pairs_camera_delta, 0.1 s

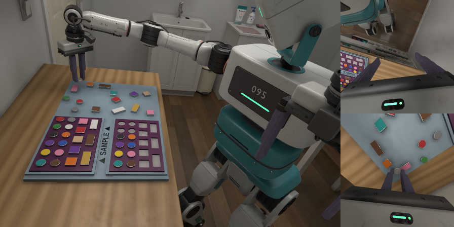R -397 -157 980, -16 80 59, -61 39 -69, 25. L 222 118 408, -15 80 58, 55 55 -62, 128. Base. Camera 562, 15 -80 -58

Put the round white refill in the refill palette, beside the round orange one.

R: position x=+39 y=+25 z=-29 rotation rx=-0.8 ry=+0.1 rz=-0.3 grip=-10 | L: position x=+0 y=+0 z=+0 | base forward=+0 left=+0 turn_left=+0.0
